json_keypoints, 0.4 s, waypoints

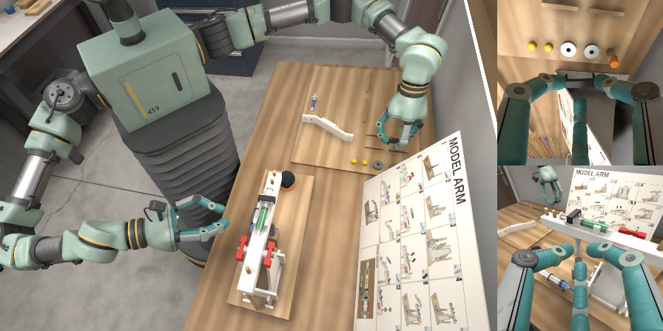R 513 -38 240, 27 94 -23, 80 -35 -49, 20, tips 0 -18 146, 15 9 147, -16 9 147. L 529 480 128, 17 -17 -97, 21 97 -13, 31, tips 0 28 146, 23 -14 146, -14 -8 142. Base. Camera 814 -60 799, -55 20 -81, 51 85 -13
{"right": {"points": [480.2, -149.8, 267.4, 497.1, -30.6, 250.0, 528.9, -44.6, 230.7], "thumb": [0.0, -17.8, 146.1], "index": [15.3, 8.9, 146.5], "middle": [-15.5, 9.5, 146.7]}, "left": {"points": [507.9, 500.4, 244.2, 534.2, 504.8, 124.5, 523.3, 455.7, 131.0], "thumb": [0.0, 27.5, 146.3], "index": [22.8, -14.4, 146.0], "middle": [-13.6, -7.8, 142.3]}, "base": [0.0, 0.0, 0.000]}

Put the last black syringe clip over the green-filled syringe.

{"right": {"points": [480.1, -149.7, 267.4, 497.2, -30.6, 249.9, 528.6, -44.4, 230.8], "thumb": [0.0, -17.3, 146.3], "index": [15.5, 9.1, 146.7], "middle": [-15.2, 9.4, 146.5]}, "left": {"points": [536.7, 389.0, 287.0, 559.6, 386.3, 167.9, 550.2, 352.3, 172.2], "thumb": [0.0, 18.6, 143.4], "index": [15.3, -3.8, 141.9], "middle": [-13.3, -8.2, 142.0]}, "base": [0.0, 0.1, 0.000]}
